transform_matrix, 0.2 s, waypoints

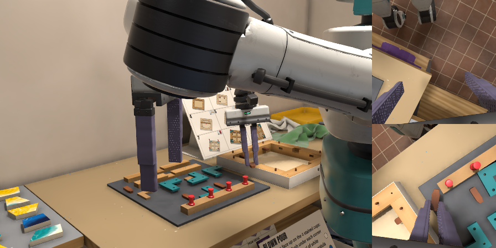R 308 -394 79, -12 9 -99, 97 22 -10, 15. L 405 151 241, 0 0 -100, 0 100 0, 128. Base. Camera 206 727 458, 26 -94 -23, -97 -26 -2
right matrix: -0.210 0.970 -0.123 0.308 0.971 0.222 0.089 -0.394 0.114 -0.101 -0.988 0.079; gripper: 0.015
left matrix: -1.000 0.000 0.000 0.405 0.000 1.000 0.000 0.151 0.000 0.000 -1.000 0.241; gripper: 0.128
base: 0.000 0.000 0.000

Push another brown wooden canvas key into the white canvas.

right matrix: -0.351 0.927 -0.136 0.288 0.926 0.365 0.096 -0.416 0.139 -0.092 -0.986 0.078; gripper: 0.000
